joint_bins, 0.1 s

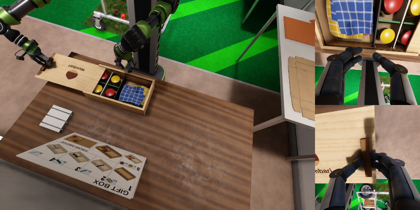R joints 26 28 50 38 -100 61, 559 -369 101, -1 6 -100, 5 -100 -7, 11, tips 0 -15 144, 12 13 145, -12 13 146. L joints -6 -2 102 39 -92 103, 452 108 164, 0 0 -100, 5 -100 0, 23, tips 0 21 145, 12 -20 147, -12 -20 147. Torso joints 802. Base. Camera 895 403 813, -41 -8 -91, -33 94 7

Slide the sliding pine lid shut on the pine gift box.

127 127 130 128 128 129 1 128 128 128 128 128 128 128 128 128 128 128 128 128 128 128 48 128 128 128 128 128 128 128 128 128 128 128 128 128
